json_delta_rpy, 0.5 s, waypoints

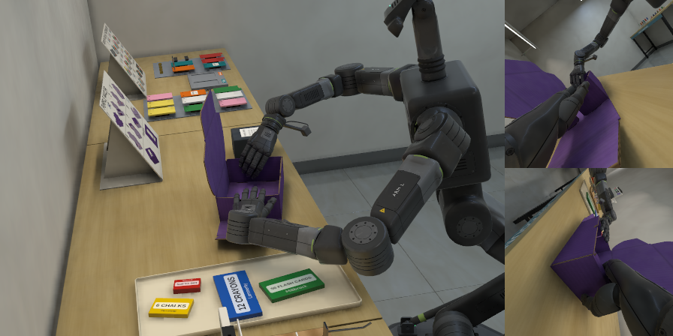R 549 -130 832, 50 16 -85, -4 99 16, 6, tips 15 38 123, 21 57 124, 4 60 124, -12 61 121, -28 63 110. L 507 152 800, 6 -55 -83, 1 83 -55, 30, tips 56 -104 74, 26 -144 97, 4 -153 102, -18 -145 97, -40 -123 85. Base. Camera 259 1755 1643, 14 -91 -38, -99 -12 -8

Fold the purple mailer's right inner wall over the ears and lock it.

{"right": {"position": {"x": -0.9, "y": -0.5, "z": -1.1}, "rotation": {"roll": 1.1, "pitch": -10.5, "yaw": -1.6}, "grip": 0.00, "thumb": {"thumb_x": 0.1, "thumb_y": 7.4, "thumb_z": -1.9}, "index": {"index_x": 0.0, "index_y": -1.0, "index_z": 0.0}, "middle": {"middle_x": 0.2, "middle_y": 0.3, "middle_z": -0.1}, "ring": {"ring_x": 0.6, "ring_y": -2.0, "ring_z": -0.6}, "little": {"little_x": 0.8, "little_y": -2.0, "little_z": -1.2}}, "left": {"position": {"x": -1.6, "y": 1.0, "z": -12.1}, "rotation": {"roll": 1.8, "pitch": 1.5, "yaw": 0.1}, "grip": 0.28, "thumb": {"thumb_x": 0.3, "thumb_y": 0.2, "thumb_z": 0.3}, "index": {"index_x": 4.0, "index_y": 7.0, "index_z": 7.0}, "ring": {"ring_x": -0.2, "ring_y": -0.3, "ring_z": -0.3}, "little": {"little_x": -3.0, "little_y": 7.0, "little_z": 7.0}}}
